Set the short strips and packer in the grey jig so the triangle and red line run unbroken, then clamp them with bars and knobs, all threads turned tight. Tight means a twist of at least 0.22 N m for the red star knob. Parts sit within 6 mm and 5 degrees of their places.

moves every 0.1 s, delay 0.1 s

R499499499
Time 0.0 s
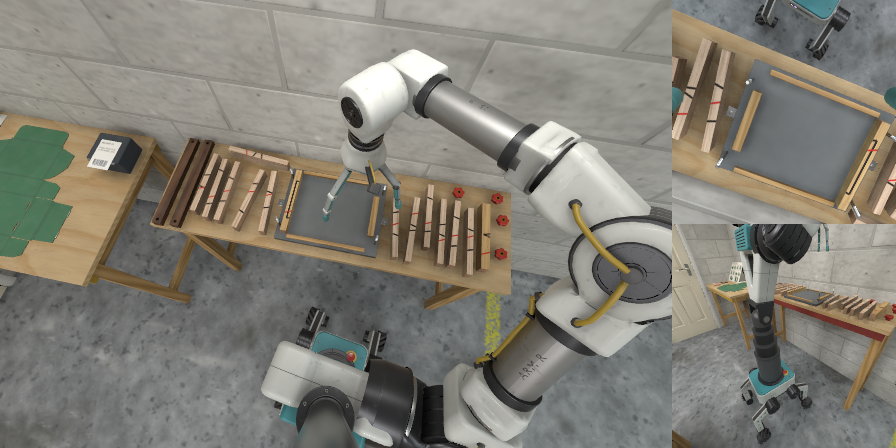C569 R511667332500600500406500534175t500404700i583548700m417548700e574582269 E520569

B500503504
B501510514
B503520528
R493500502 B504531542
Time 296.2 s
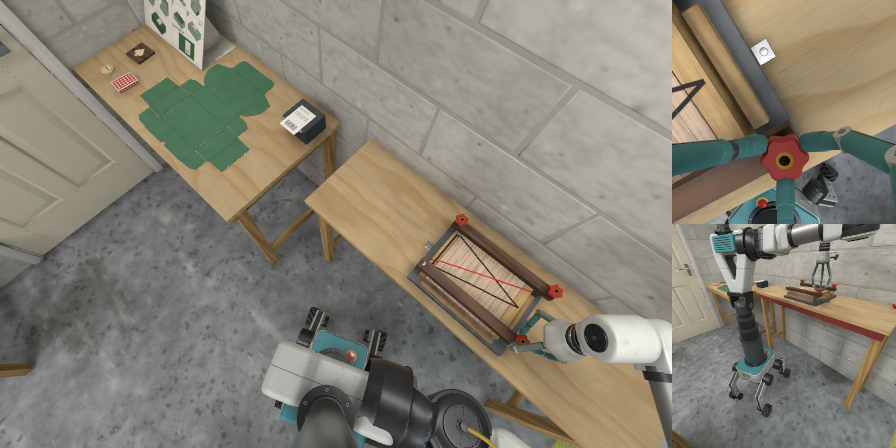C569 R617720253500600500467500406029t500479698i518510699m482512698e623649164 E520569

R498498500500571500500
R498498500500570499500
R498498500500570499500e499498498
R498498500500571499500
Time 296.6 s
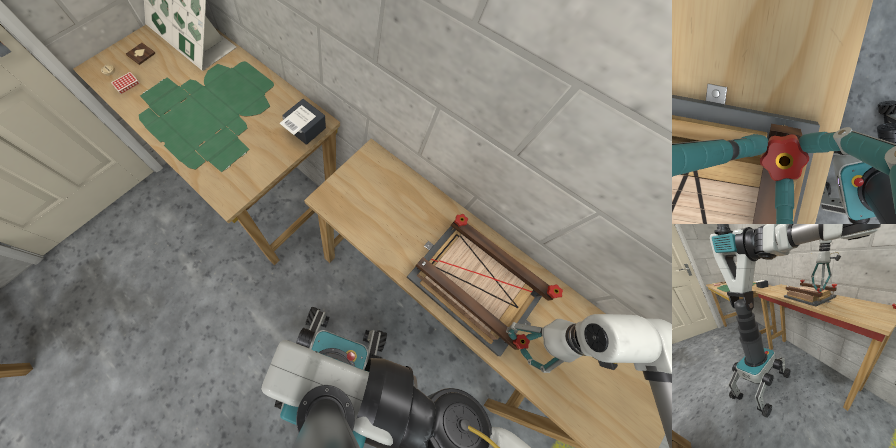C569 R617720253500600499404500473029t500479698i518510699m481511698e623648165 E520569

R498498500501571500500i444476468m550468469
R498498500501571500500e497498497
R498498501500571500500
R498498501500567500500
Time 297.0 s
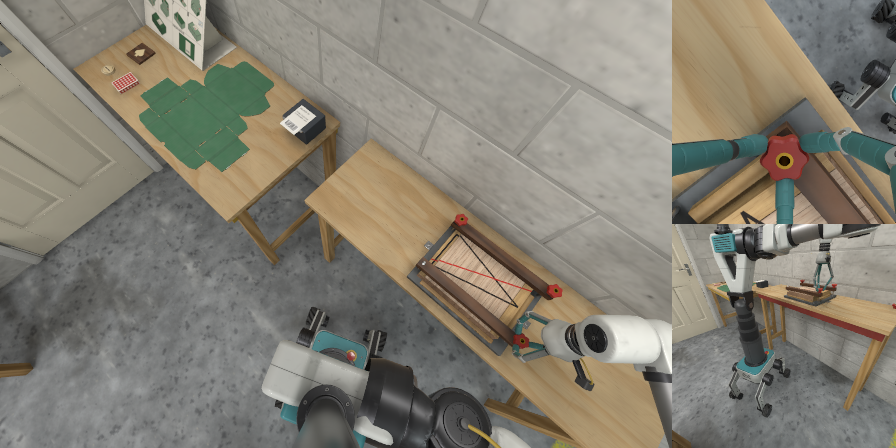C569 R617720253500600500417500556029t500479698i518510699m481512698e622648165 E520569

R499498501500547500500
R499498501500524499500i443477468m550468469
hold
hold
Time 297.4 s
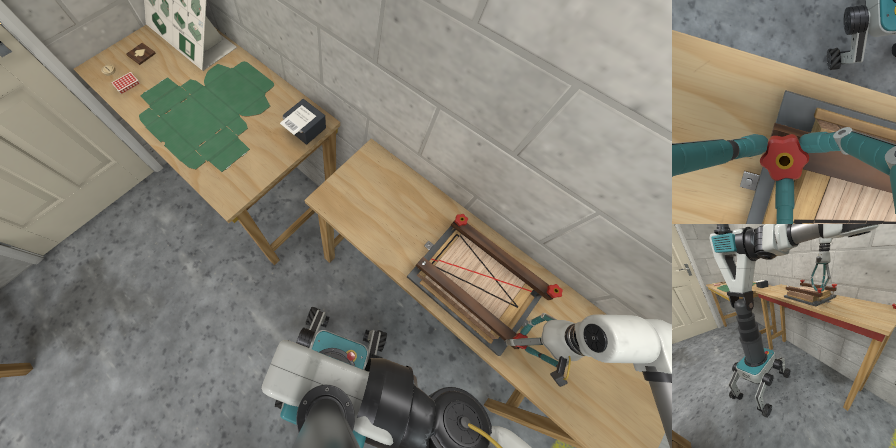C569 R617720253500600500446500584029t500479698i518510699m481512698e622647165 E520569

hold
Rt500531488i457480478m540475479
R499498501500499500500t500511497i484494495m514491495
R499498501500498500500t500499500i500501500m500500501
R499498501500495500500t500499500i501501500m499500500
R499498500500489500500t500499500i501501500m499501500
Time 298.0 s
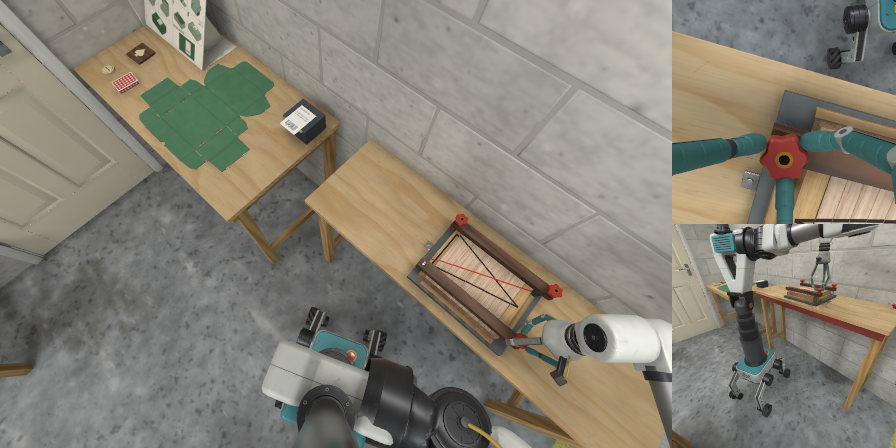C569 R617720253500600500445500584034t500476698i521511699m480512699e623647165 E520569

R499499500500480500500t500499500i501501500m498501500e499503497
R499499500500463500500t500498500i502502500m497502500
R499499500500446499500
R499498499500435499500i503502500e498502496
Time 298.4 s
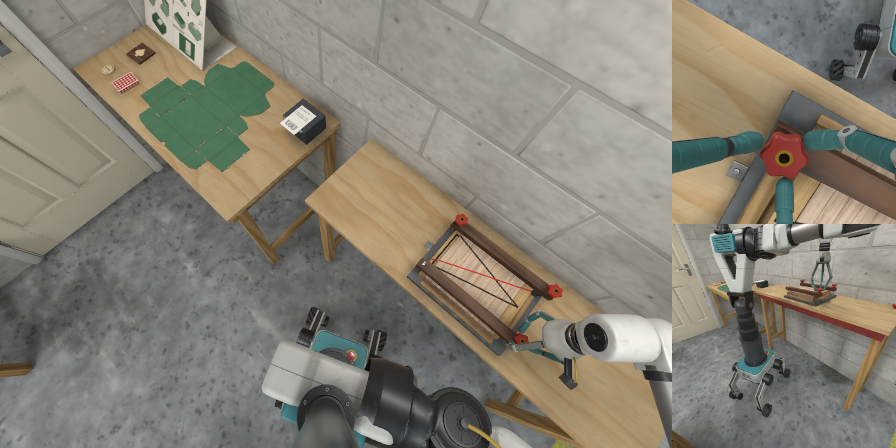C569 R618720253500600500423500564039t500474698i522513699m477514699e623647165 E520569

R498498499500431500500t500499500m499501500
R498498499500429500500t500498500m499500500
R498499500500429500500t500498501m499500500e499503498
R499499500500429500500i501500500m499500500
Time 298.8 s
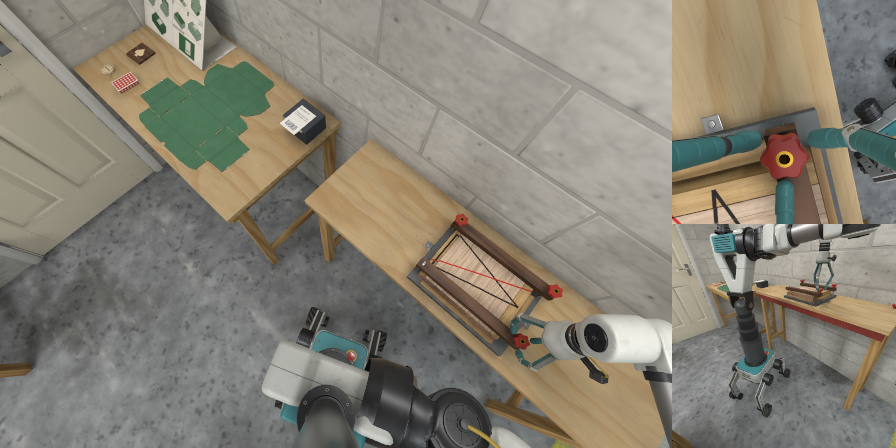C569 R617720253500600500403500475044t500472699i525514699m476514699e623648165 E520569

R499499500500430500500t500499501
R499499500500430500500e499502496
R498498500500430500500
R498498499500429500500e499504497
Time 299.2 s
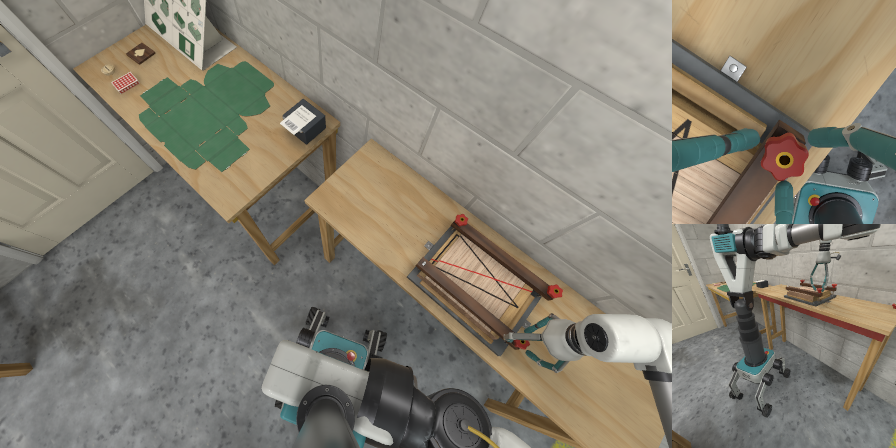C569 R617720253500600500446500416045t500471700i525514699m475514699e623649165 E520569

R498499499500429500500
R499499500501429500500
R499499500501430500500e498502497
R499498500500430500500
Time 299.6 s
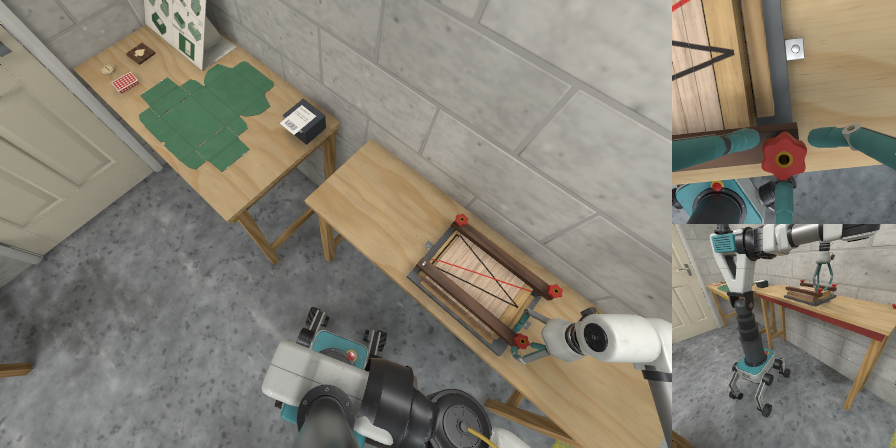C569 R617720253500600500529500404045t500471700i525514699m475514699e623650165 E520569

R498498499500429499500
R498499499500429499500e498502497
R498499499500429500500
R499499500500430500500
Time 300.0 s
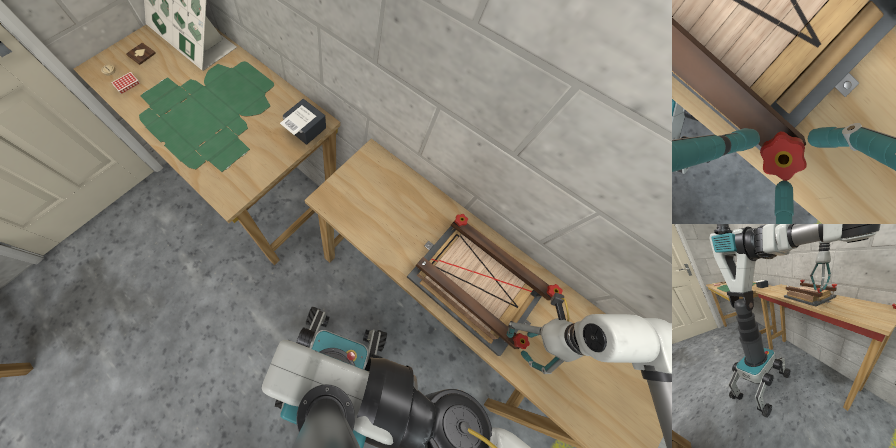C569 R617720253500600500591500459045t500471700i525514699m475514699e623650165 E520569

R499498500500430500500e499504499
R499498500500430500500
R498498499500429500500
R499499500500429500500
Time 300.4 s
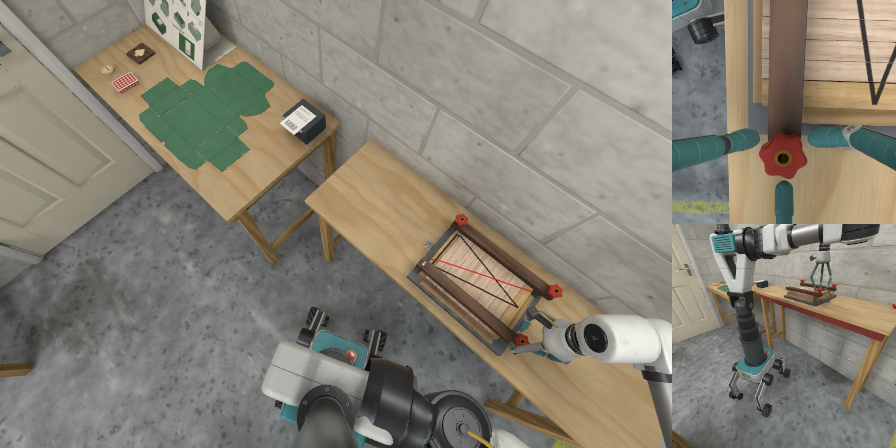C569 R618720253500600500591500542045t500471700i525514699m475514699e623651165 E520569

R499499500500433500500e499502498
R499499500500453500500
hold
hold
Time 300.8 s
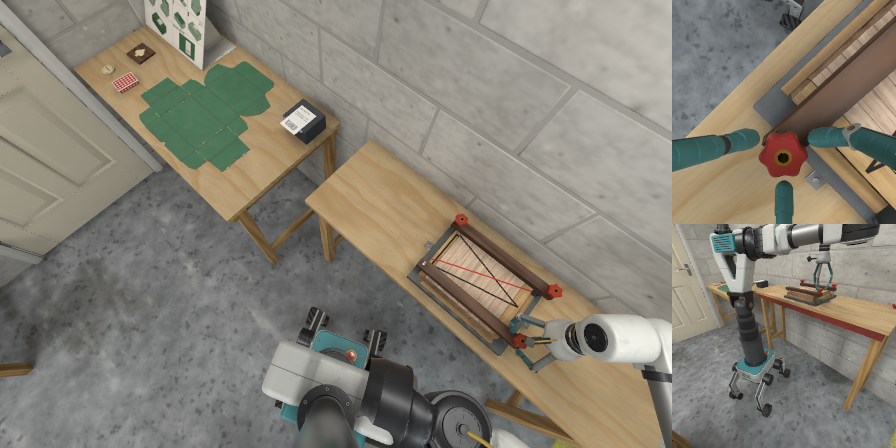C569 R618720253500600500542500591045t500471700i525514699m475514699e623652165 E520569

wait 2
R498499499t500503500i497499500m502499500
Rt500506500i496498500m504498500
R498499499500501500500i496498500
Rt500506500i496498500m504498500
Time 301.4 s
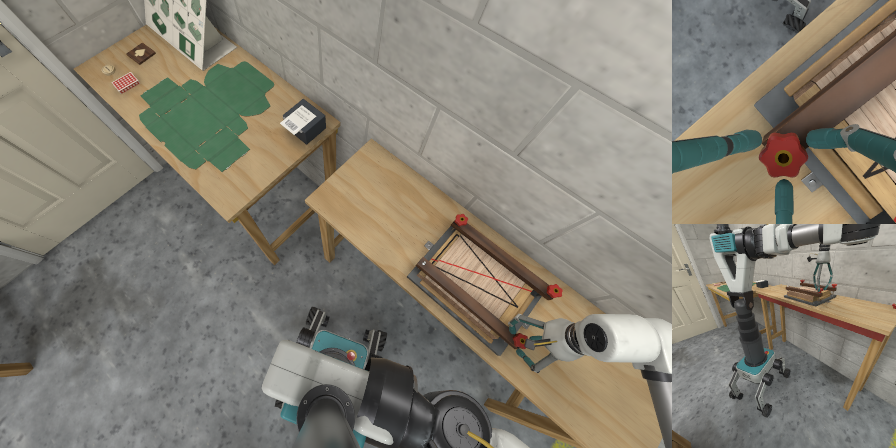C569 R618720253500600500539500592038t500475700i522513699m478513699e623652165 E520569

R499499500500502500500t500506500i496498500m503498500
R499499500500503500500t500500499i500500499m504498501
R499499500500507500500t500510497i489493496m510494497
R499499500500514499500t500527490i468481486m530482486
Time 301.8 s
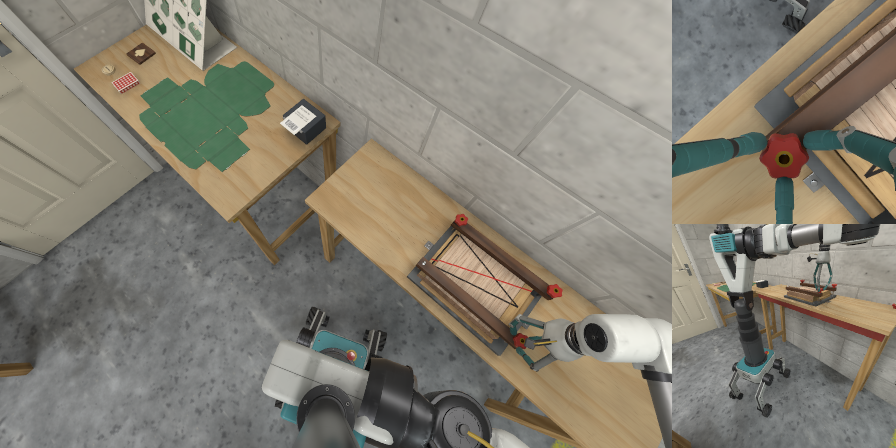C569 R618720253500600500541500591035t500477700i522512700m480512700e623652165 E520569

R498498500500533499500t500534486i460477481m537477480
R498498500500552500500t500533487i461478482m535477482e498499496
R498498500501565500500t500532488m534476482
R499498500501569500500t500533487i459476480m537474480
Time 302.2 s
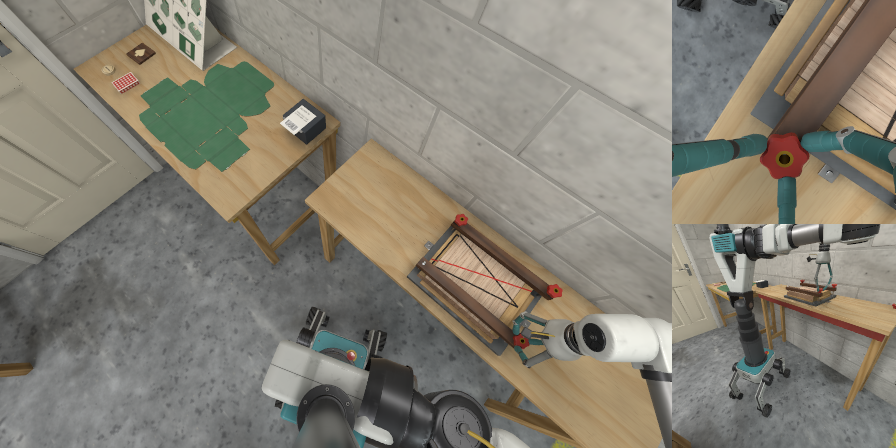C569 R617720253500600500570500572030t500479699i520511699m483513699e623651165 E520569

R499498500500570500500t500531488i462478482m534475482e499500499
R499498500500571500500t500536485i457475478m539472478
R499498500500571500500t500531488i462478482m534475482
R499498500500571500500t500534487i460476480m537474480
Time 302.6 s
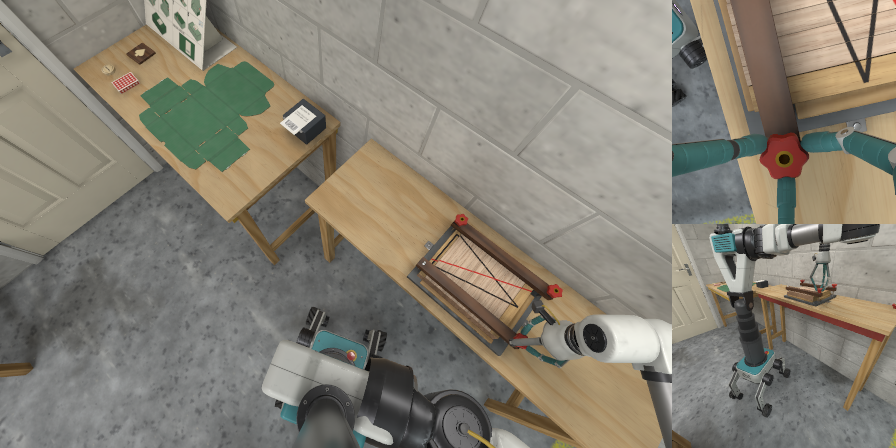C569 R617721253500600500600500496030t500479699i519511699m483512699e623651165 E520569

R499498500500571500500t500538484i455474476m542471476e498498498
R499498500500571500500t500531488i463478482m534474482
R499498500500571500500t500535485i458475478m539471477
R499498500500571500500t500540483i453472474m544469473e499500498
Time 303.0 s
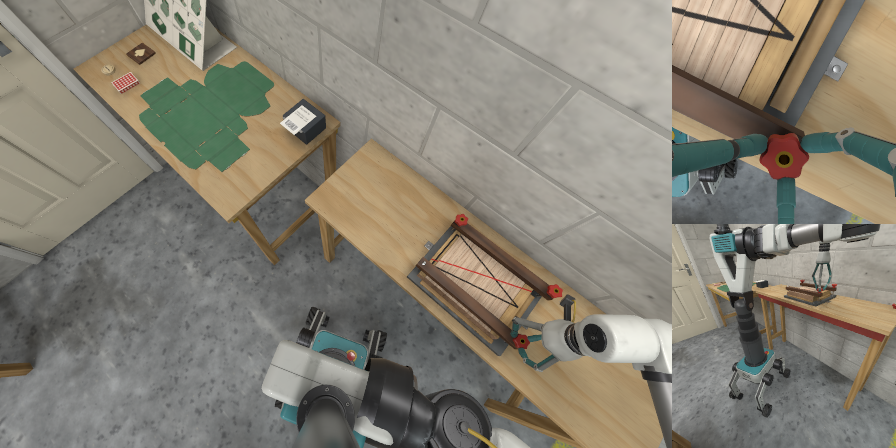C569 R617720253500600500562500421030t500479699i519512699m483512699e623650165 E520569

R499498500500571500500t500543480i449469470m548466469
R499498500500571500500t500540482i452471473m545468472
R499498500500571500500t500533487i461475480m536472479
R499498500500571500500t500531488i464476482m534473481e498498497
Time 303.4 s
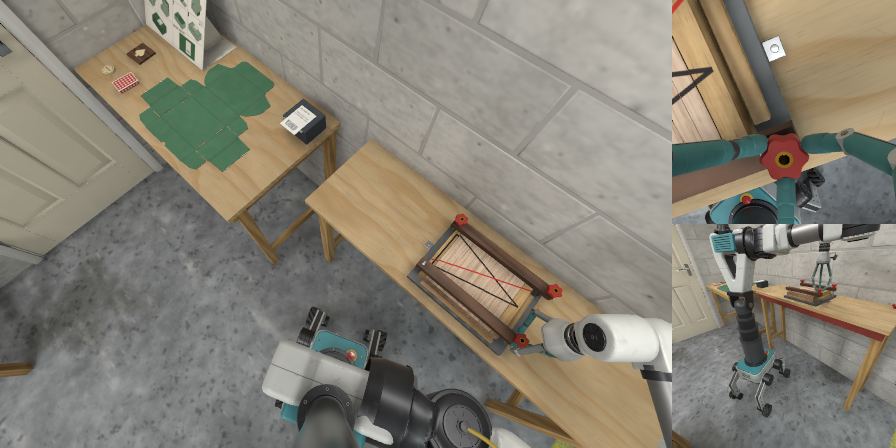C569 R617721254500600500470500405029t500479698i518512699m483512699e623649165 E520569

R499498499500571500500
R499498499500571500500
R499498500500571500500t500533487i461475480m537472479e498498498
R499498500500571499500t500537485i456472476m541469475
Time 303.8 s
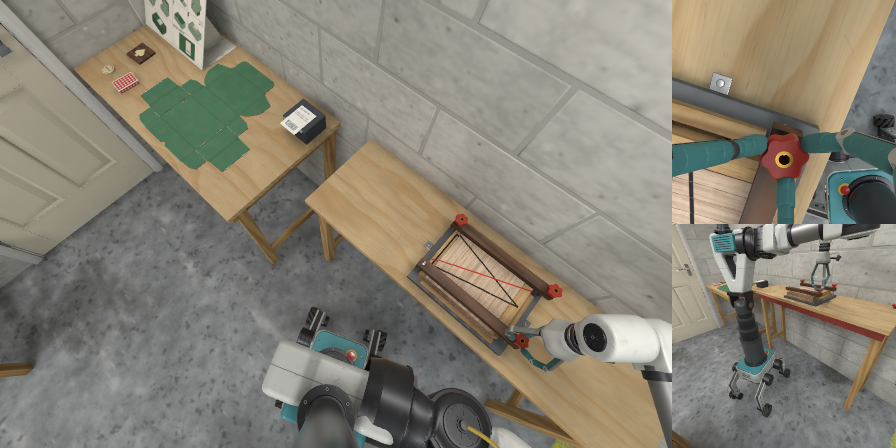C569 R618721253500600500408500461030t500479698i519512699m482512699e623648165 E520569

R499498500500571500500t500536485i457473477m540469476
R499498500500571500500t500533487i461475480m536471479e498497497
R499498499500571500500t500537485i456472476m541469475
R499498499500567500500t500541482i452470472m545466471
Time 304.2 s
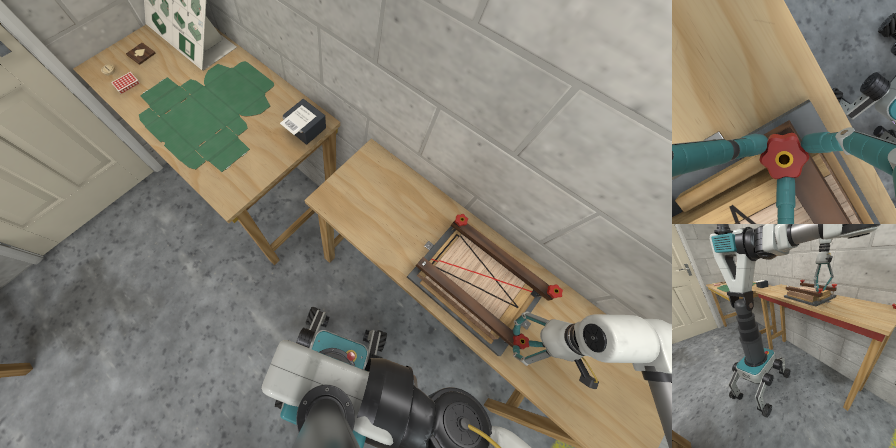C569 R617720253500600500406500534030t500479698i519512699m483512699e623647164 E520569

R499498500500547500500t500543480i449468469m547465468e499500499
R499498500500524500500
Rt500540483i453470473m544466472
Rt500533487i461475480m535471479
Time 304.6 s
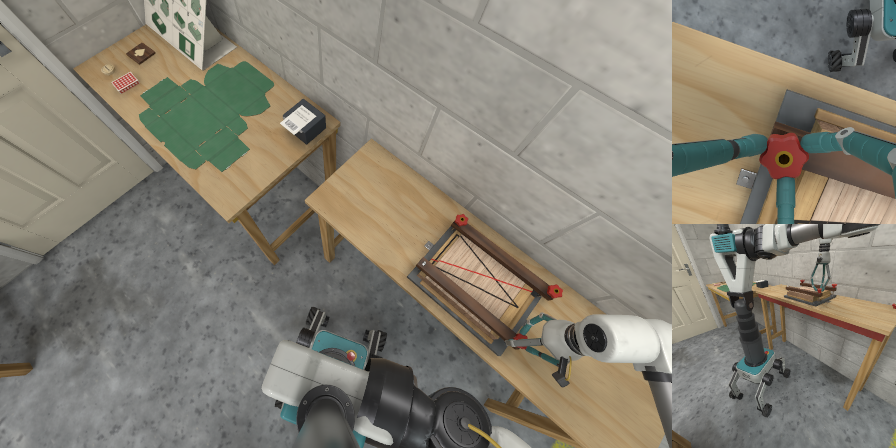C569 R617721253500600500444500583029t500479698i519511699m483512698e623647165 E520569

Rt500537485i456472476m540468475
Rt500530489i464477483m534475482
Rt500511497i487492496m512491496
R499498499500499499500t500499500i500501500m499500500
R499498499500498499500t500499500i501501500m499500500
R498498499500496500500t500499500i501501500m499500500
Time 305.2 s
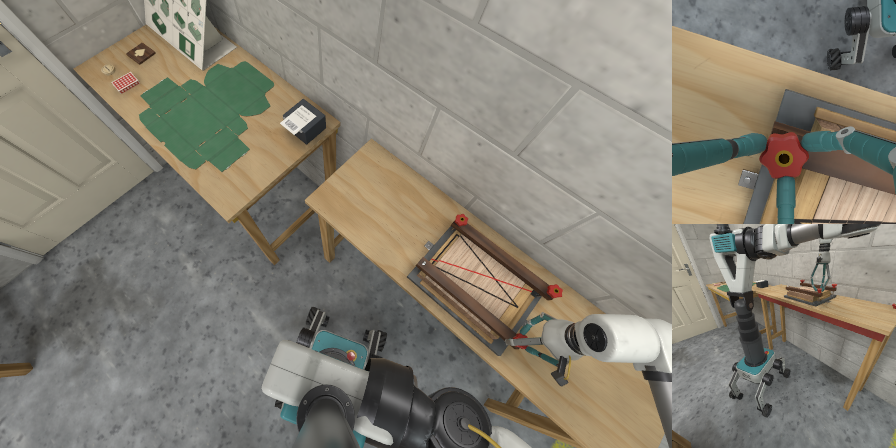C569 R618720253500600500444500583032t500478699i520512699m482512699e623648165 E520569

R498498500500490500500t500498500i501500500m499500500
R498498500500481500500t500496500i503501500m496502500
R499499500500463500500t500495500i504501500m494502500
R499499499500446500500
